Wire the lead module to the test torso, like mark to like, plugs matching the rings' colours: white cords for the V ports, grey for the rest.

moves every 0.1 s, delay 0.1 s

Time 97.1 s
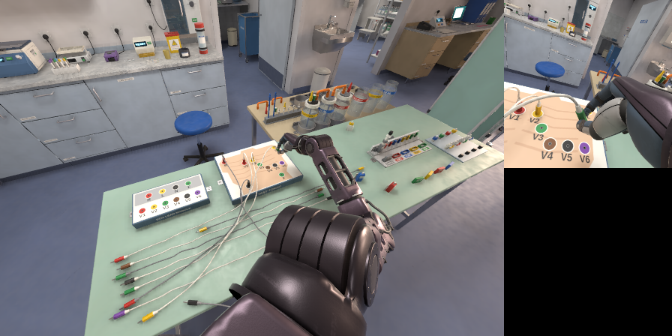C548 R524629387455588517494478597001t512530604i513550605m506537553r492536547l482535543e565610293 E444548

R466505508490500515500
R472512506490499515500
R480518504490498515500
R489521502492498513500
R495520501494498510500
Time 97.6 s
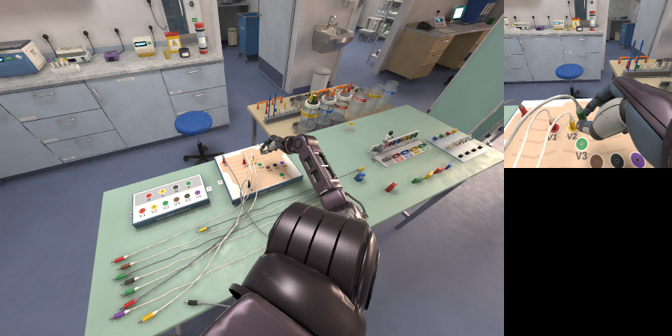C548 R509634390432573500495496600001t512530604i513550605m506537553r492536547l482535543e556613301 E444548

R499516500496499505500
R500513499t501511496i502489496
Rt501508497i501491497l500500499
R499502499
R499500499
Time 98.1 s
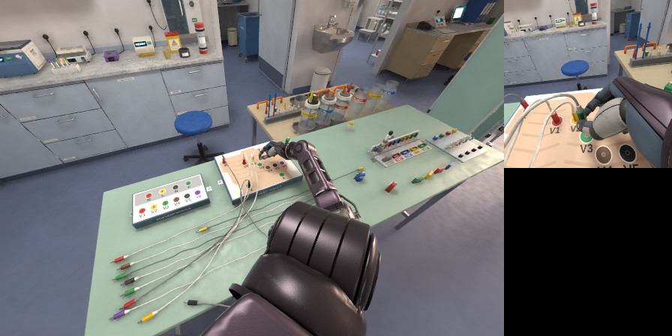C548 R508641390427568496494500600001t512530604i513550605m506537553r492536547l482535543e553614302 E444548

hold
hold
hold
hold
R500500499
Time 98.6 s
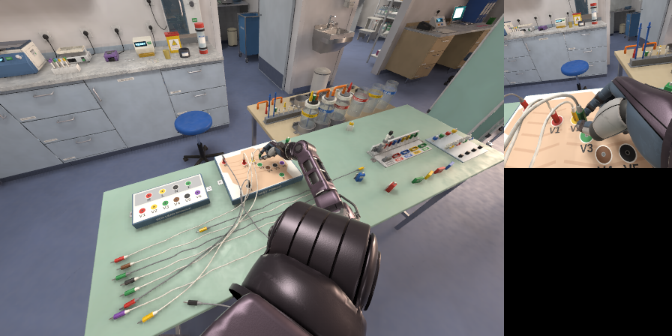C548 R508641390427568496494500600001t512530604i513550605m506537553r492536547l482535542e553615302 E444548

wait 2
R499499499
hold
R499503499500500501500
R499510499
R498513499499500501500
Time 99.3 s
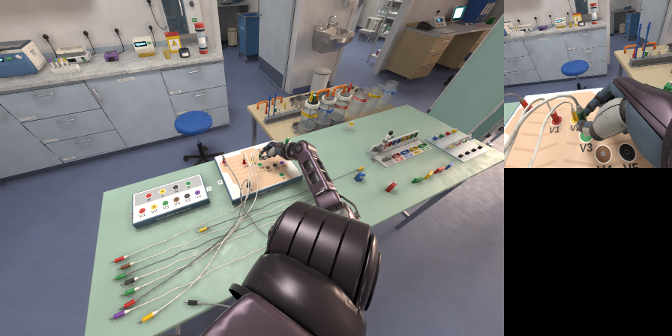C548 R509642390427568496494500600001t512530604i513550605m506537553r492536547l482535542e553615302 E444548

R498511499
R499507499
R499505499
R499504499
R499503499
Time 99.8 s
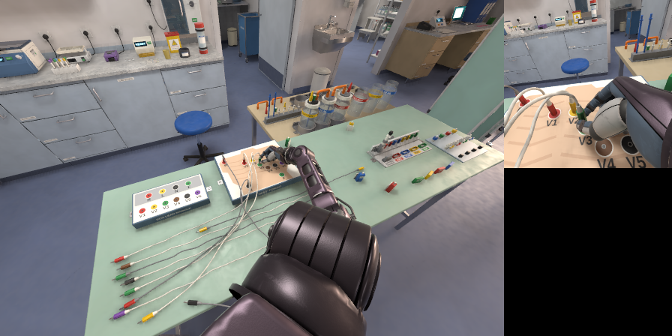C548 R508647390426567495494501600001t512530604i513550605m506537553r492536547l482535542e551616302 E444548

R500502499
hold
hold
hold
R499502500
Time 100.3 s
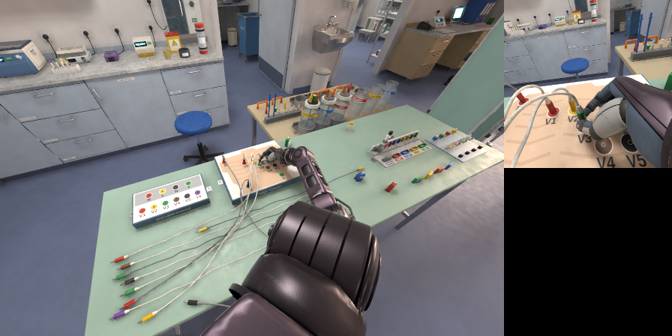C548 R508648390426567495494501600001t512530604i513550605m506537553r492536547l482535542e550616302 E444548

R499503500
Rt501511497i502489496
Rt500513496i502487495
Rt501515495i503485494
R498501499t501517493i503483493
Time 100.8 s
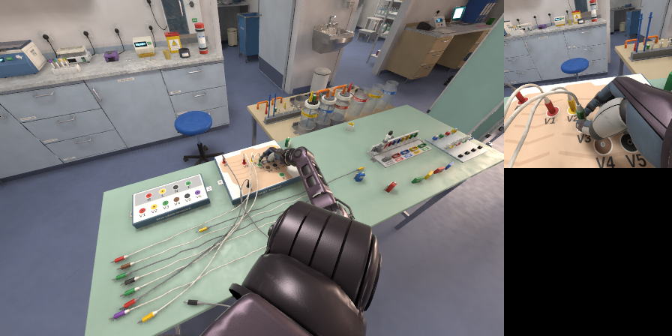C548 R509649390426567495494501600000t513530604i513549605m506537553r492536547l482535542e550616303 E444548

Rt501520492i504480491
R498503499
R499504499
R499506499
R498507499
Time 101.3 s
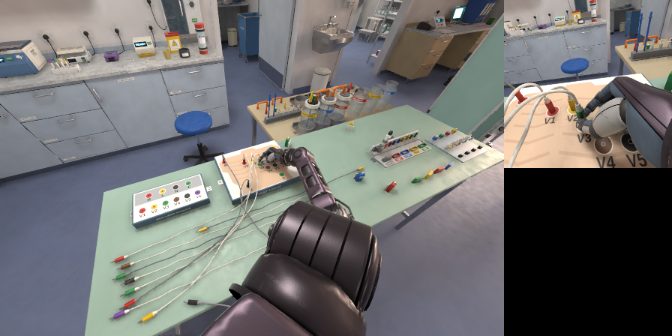C548 R508649390426567495494501600000t513531604i513549605m506537553r492536547l482535542e550616303 E444548

hold
hold
R498502499t500521491i504479490
R498500499t500517493i503483493
Rt500506498i501494498
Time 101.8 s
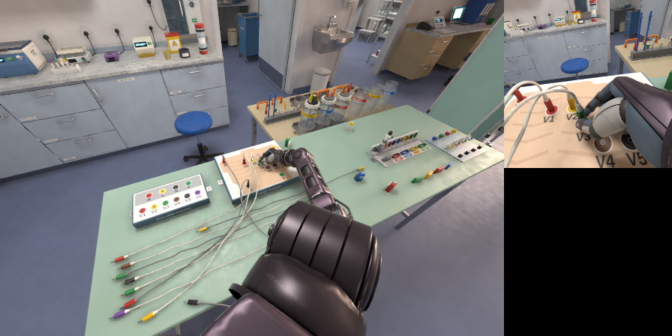C548 R508650390426567495495501600000t514531604i513549605m506537553r492536547l482535542e549617303 E444548

R498501499500500500500t501499500i500501500
Rt501497500i500503500
Rt500498500
hold
R499498499500500499500
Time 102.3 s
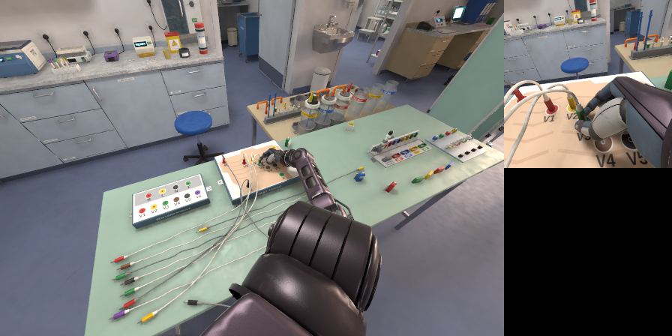C548 R508650390426567495495501600004t514528604i513552605m506537553r492536547l482535542e549617302 E444548

R498492499501500492500i500499500
R498487499501500485500t500499500
R497485499501500482500t500498500m500500501r500500501l500500501
R497484499501499482500
R496484499501499481500t500499500
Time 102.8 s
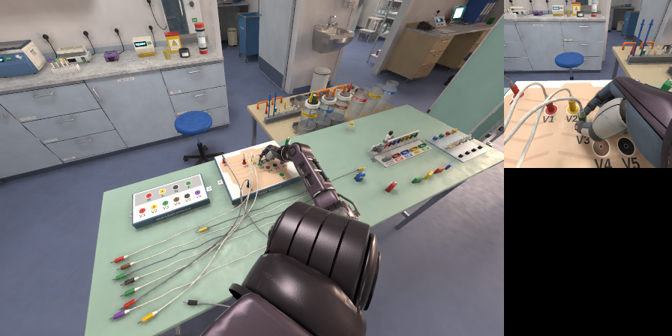C548 R508645389442581496495501600005t513527604i513552605m506537553r492536547l481535543e555612304 E444548

R496486499501500481500t499504501i500497501m499499509r500497508l501498507
R496488499501500482500
R496491499501500482500t499504500i500496500
R496494499502500482500t500506500i501494500
R497497499502500482500t500506500i501494500
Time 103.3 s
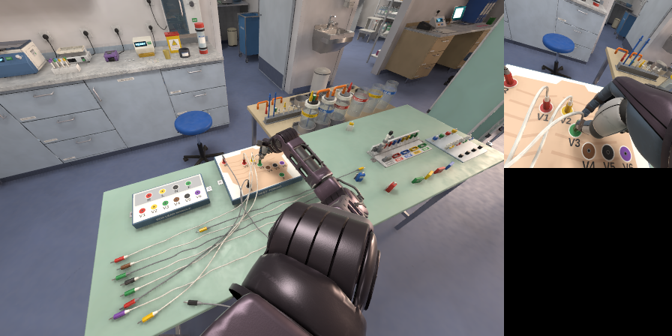C548 R508640389470595498495501600000t513530605i513549606m505536562r492533555l482533549e556608309 E444548

R498500499501500489500i501495500
R499501500t500506499i501493498
R500505499t500508499i500496499
R500508499499500500500t501514495i502486495m500500499r500500499l500500499
R499511499t502523489i504476489m500500497r500500497l500500498
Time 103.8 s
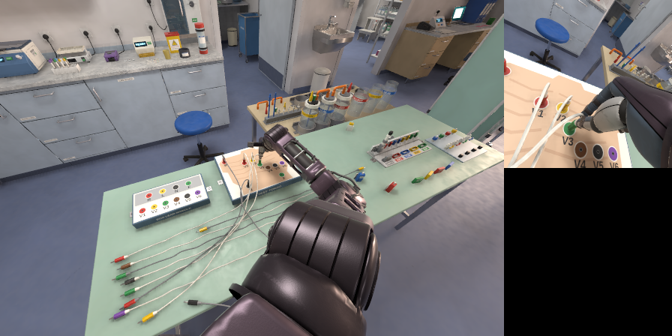C548 R508640390486599500495499600000t513534606i514546606m505536563r492533556l482533550e555605312 E444548

R499515499t504532485i507468483
R499517499i506469483m501500497l501500498
R500518499m501500497r500500498l501500498
R500515499r500500498
Rm500500497r500500498l500500498
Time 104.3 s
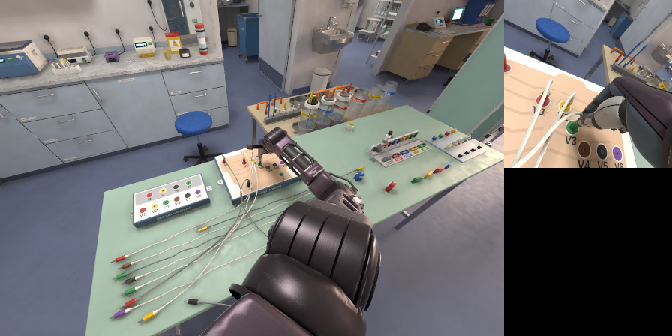C548 R507642391486599500495499600000t513535606i514546606m506536559r492533552l483533547e554606313 E444548

Rt502526488i505472486r500500498l500500498
Rt502521492i504478490m500500497r500500498
Rt501514495i503484494m500501498r500501499l500501499
Rt500511496i502486495m500501500l500501500
R501508499m500500502r499501501l500501501
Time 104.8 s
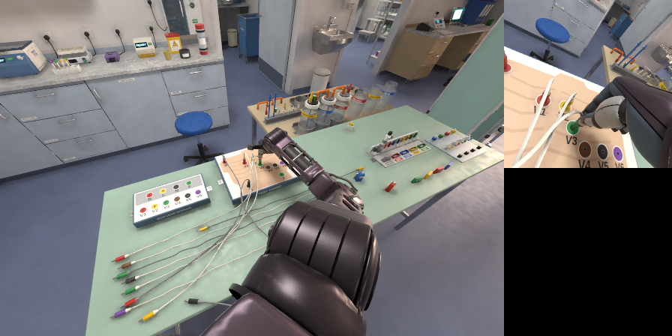C548 R508642391486599500495499600000t513536606i513547606m506537555r492534550l482533545e554607313 E444548

R501503499m500500503l500500501
R501502499t501508498i502490497m500500503r500500501l500500501
Rt500499499i500499499m500500504r500499502l500499502
Rt500492499i499506499m500500505r500498503l501498503
R500504498t500490499i499508499
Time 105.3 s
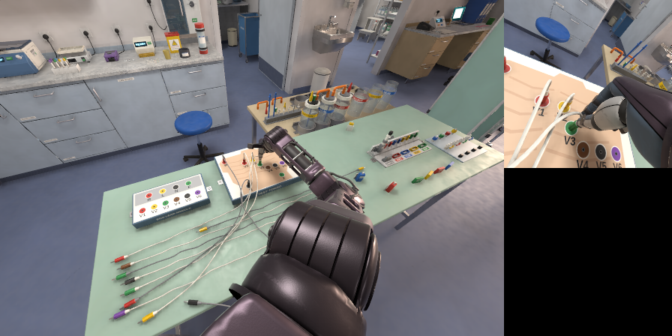C548 R508641390486599499495500600000t513533606i514545606m506537559r492534551l482533547e555606312 E444548

Rt500491498i499510498r500500502
Rt500495499l500500501
Ri500502500r500501501
Ri500500501
R502493499t500500501r500501501l500501501
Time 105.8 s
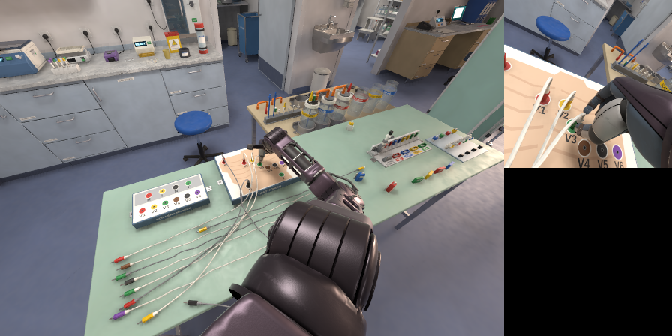C548 R508642389486599499495501600009t513524604i513555605m506537562r492533554l482532549e554606311 E444548

R504485500
R505476499502499497500e510487505
R506469498504498494500t500501500e516477508
R519472497506496490500e522477501
R536480496508495487500e525485489
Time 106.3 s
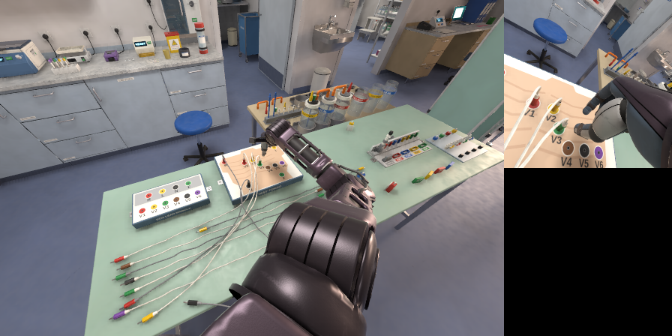C548 R511631389492600503493497600009t513525605i513554605m506537562r492534555l482533550e559601313 E444548

R547490493509494485500
R551497489508494484500
R550500483506494484500
R547500478506494484500
R546503473505494483500
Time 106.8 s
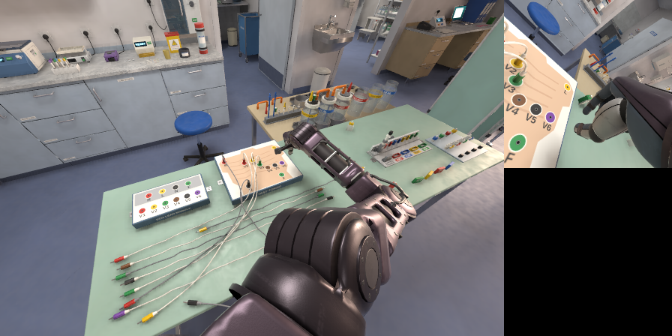C548 R538628384518597517479487597008t513525605i513554605m506537562r492534555l482533550e572597301 E444548

R544506470504494483500e517502458
R539515469503495482500e508511456
R534525469502495482500e500518456
R526534470500496482500e496518461
R518539472500497482500e493515468
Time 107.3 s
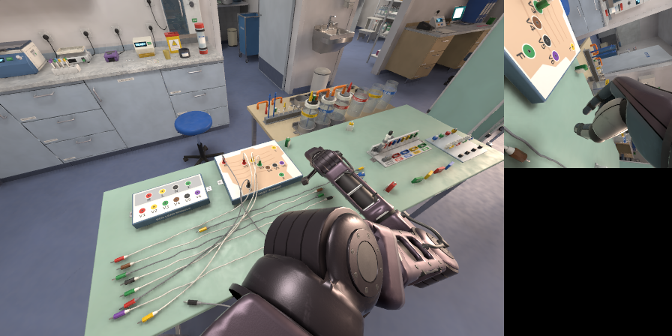C548 R561635369546585527465490593008t513525605i513554605m506537562r492534555l482533550e579601278 E444548

R512537477500498483500
R508532482499498484500
R504520489499499489500
hold
hold
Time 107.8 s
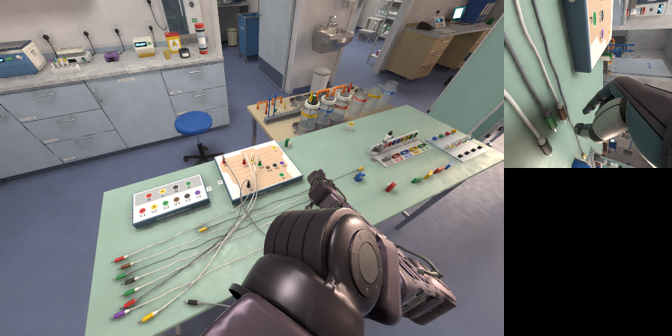C548 R567651359565571528460500592008t513525605i513554605m506537562r492534555l482533550e575608266 E444548

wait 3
R499500500
hold
hold
R500511503500501500500t500502500i500498500
R502523506t500505499i500496499
R502523505t500501500i500499500
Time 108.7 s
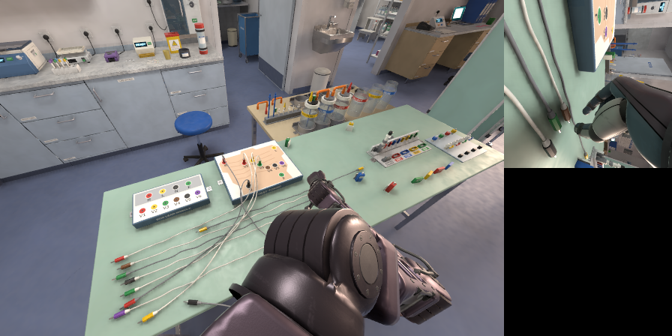C548 R568654360565571527461500592007t513526605i513553605m506537562r492534555l482533550e574609266 E444548

R500516502
R499508499i500501500
R498502499
hold
Rt500505500i500496500
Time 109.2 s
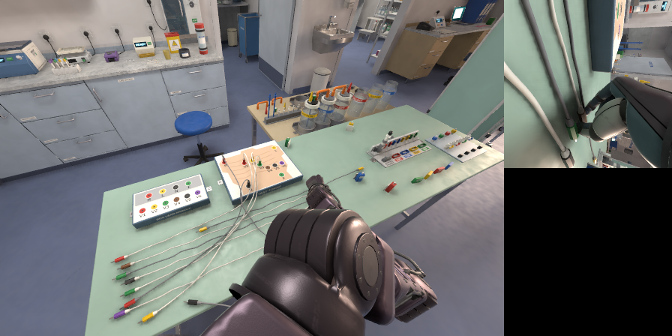C548 R568660361565571527461500592006t512526605i513553605m506537562r492534555l482533550e571612267 E444548

hold
Rt500506500
Rt500501500
Rt501506498i501493498m500500499
Rt501511496i502489496m500500497r500500498l500500498
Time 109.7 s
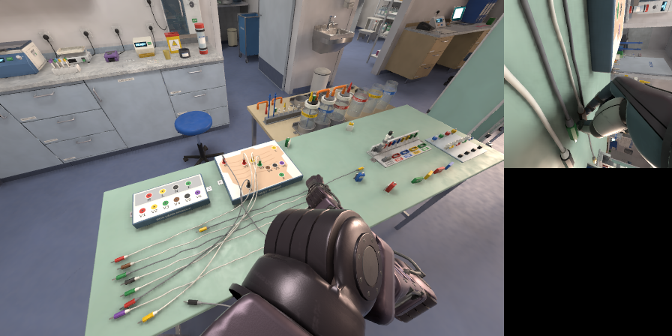C548 R568660361565571527461500592002t512530605i513552606m506537562r492534555l482533550e571612267 E444548

R499500499t501512496i502487496l501500498
R499495499m500500497r500500497
R499488499m500500497l501500498
R499480500r500500498
R499477500m500500497r500500498l500500498
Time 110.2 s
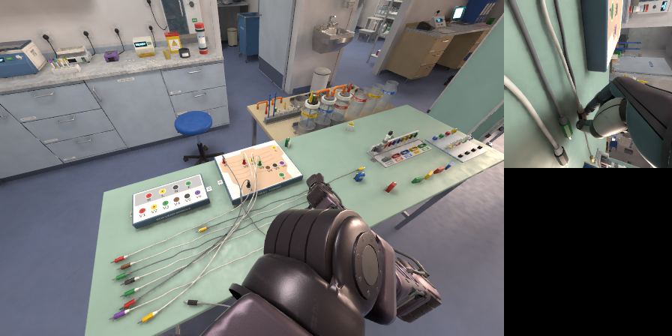C548 R568657361565571527461500592000t512531605i513550606m506537558r492534552l483533547e572611267 E444548

R499484500
Rm500500498r500500498l500500498
Rm500500498r500500498
hold
R499498500500500501500t502514495i503486495m500500498r500501498l500501499
R498493502501499505500t503521491i504480491
